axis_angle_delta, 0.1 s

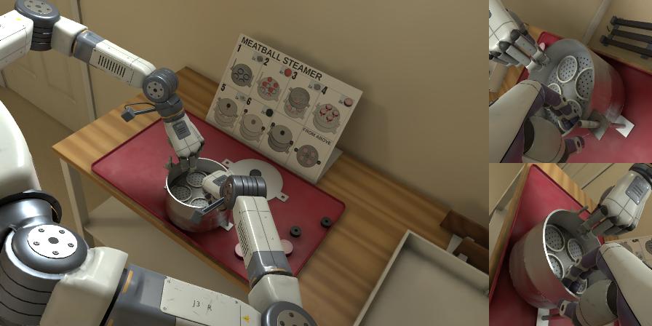R 503 -75 103, 20 5 -98, 13 99 8, 13, tips 15 33 124, 23 61 125, 7 61 125, -10 42 57, -22 41 52. L 524 90 100, 21 9 -97, 12 99 11, 12, tips 15 -33 125, 24 -59 126, 9 -61 126, -10 -42 57, -22 -41 52. Base. Camera 26 -568 952, 53 47 -71, 75 -65 12

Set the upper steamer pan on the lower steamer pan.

right position: 0.0 0.0 0.0; gripper: 2.4; thumb: 0.0 -0.6 0.0; index: 0.1 0.5 0.0; middle: -0.1 0.6 0.0; ring: 0.0 -0.1 0.4; little: 0.1 -0.1 0.3
left position: -0.1 -0.1 0.1; rotation: -0.10 -0.09 -0.99 0.5; gripper: 2.6; thumb: 0.0 0.7 0.0; index: 0.0 -0.8 0.0; middle: -0.2 -0.6 0.0; ring: 0.0 0.1 0.5; little: 0.1 0.1 0.4
base: 0.0 0.0 0.0
